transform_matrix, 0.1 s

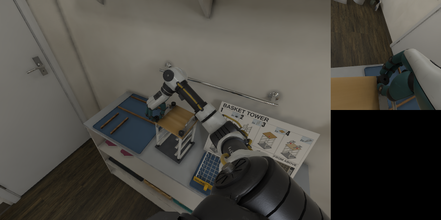R 457 -383 255, 0 0 -100, 39 92 0, 18, tips 16 31 124, 24 63 125, 6 64 125, -10 40 63, -21 39 57. Base. Head -43 43. Camera 52 -63 786, 53 -50 -68, -68 -73 0
matrix: -0.920 0.393 0.000 0.457 0.393 0.920 0.000 -0.383 0.000 0.000 -1.000 0.255; gripper: 0.018; thumb: 0.016 0.031 0.124; index: 0.024 0.063 0.125; middle: 0.006 0.064 0.125; ring: -0.010 0.040 0.063; little: -0.021 0.039 0.057
base: 0.000 0.000 0.000
head: -0.751 0.750

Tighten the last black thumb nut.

matrix: -0.742 0.671 -0.001 0.457 0.671 0.742 0.001 -0.384 0.001 0.000 -1.000 0.255; gripper: 0.003; thumb: 0.015 0.040 0.121; index: 0.023 0.059 0.124; middle: 0.006 0.059 0.123; ring: -0.010 0.040 0.060; little: -0.020 0.040 0.055
head: -0.749 0.748
